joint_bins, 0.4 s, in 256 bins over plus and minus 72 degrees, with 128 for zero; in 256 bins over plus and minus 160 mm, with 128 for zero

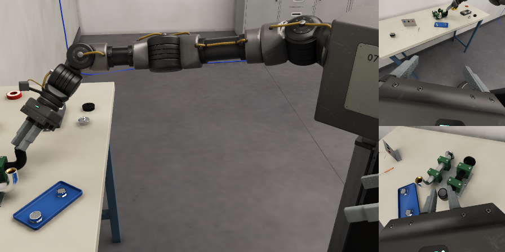R joints 61 64 -35 31 -53 4 -135, 628 -774 106, 79 -4 -62, -5 -100 0, 25. L joints 90 42 -68 117 -51 9 -96, 511 55 298, 18 -82 -54, -98 -10 -18, 110. Torso joints 731. Camera 1054 146 717, -67 -53 -52, -63 78 1

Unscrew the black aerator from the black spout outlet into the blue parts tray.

117 130 136 142 133 119 139 78 128 128 128 128 128 128 128 255 128
